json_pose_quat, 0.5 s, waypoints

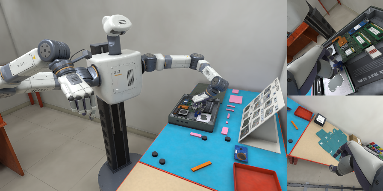R 457 -342 337, 0 0 -100, 98 18 0, 15, tips 15 25 125, 15 68 125, 6 43 74, -10 41 66, -22 39 60. L 381 351 57, 0 0 -100, 88 47 0, 7, tips 15 -30 125, 16 -60 125, 7 -45 64, -10 -42 57, -22 -41 51. Base. Camera 991 -495 628, -74 53 -41, 60 80 -5
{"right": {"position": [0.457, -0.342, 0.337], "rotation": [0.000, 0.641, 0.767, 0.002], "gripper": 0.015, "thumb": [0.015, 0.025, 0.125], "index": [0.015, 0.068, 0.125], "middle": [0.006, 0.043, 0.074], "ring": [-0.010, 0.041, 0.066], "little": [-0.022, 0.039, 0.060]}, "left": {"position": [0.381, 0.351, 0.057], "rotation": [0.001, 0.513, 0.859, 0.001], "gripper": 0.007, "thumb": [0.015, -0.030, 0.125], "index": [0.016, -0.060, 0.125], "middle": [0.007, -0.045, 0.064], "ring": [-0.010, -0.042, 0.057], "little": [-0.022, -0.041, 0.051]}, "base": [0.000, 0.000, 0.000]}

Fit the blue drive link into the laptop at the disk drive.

{"right": {"position": [0.460, -0.340, 0.337], "rotation": [0.000, 0.641, 0.767, 0.000], "thumb": [0.015, 0.026, 0.125], "middle": [0.006, 0.043, 0.075], "little": [-0.021, 0.039, 0.060]}, "left": {"position": [0.383, 0.352, 0.069], "rotation": [-0.002, 0.513, 0.859, -0.001], "gripper": 0.012, "thumb": [0.015, -0.028, 0.124], "index": [0.014, -0.067, 0.126], "middle": [0.006, -0.044, 0.071], "ring": [-0.010, -0.040, 0.066], "little": [-0.021, -0.040, 0.058]}}
